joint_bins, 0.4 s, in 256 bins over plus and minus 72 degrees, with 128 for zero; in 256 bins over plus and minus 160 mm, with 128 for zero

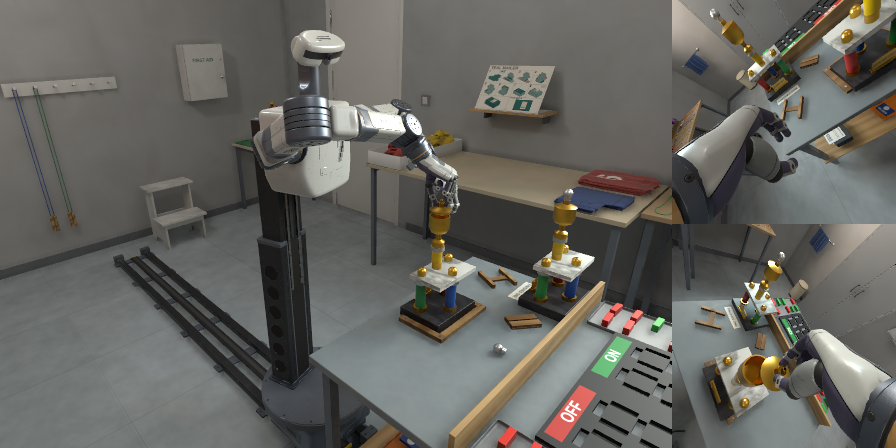R joints 116 36 -109 119 71 -61 71, 509 -57 367, 0 0 -100, 94 34 0, 4, tips 15 35 124, 16 63 125, 7 45 62, -10 42 56, -22 42 51. L joints 64 89 -89 136 41 -45 51, 402 300 202, 0 0 -100, -97 26 0, 35, tips 15 -22 124, 24 -72 125, 6 -72 126, -10 -40 66, -21 -39 60. Torso joints 808. Base. Camera 870 -1145 775, -50 78 -38, 85 53 -3

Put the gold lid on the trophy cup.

127 123 129 128 127 129 129 0 128 128 128 128 128 128 128 128 128 128 128 128 128 128 128 128 128 128 128 128 128 128 93 128 128 128 128 128 128 128 128 128 128 128 128 128 128 128 129 128 128 128
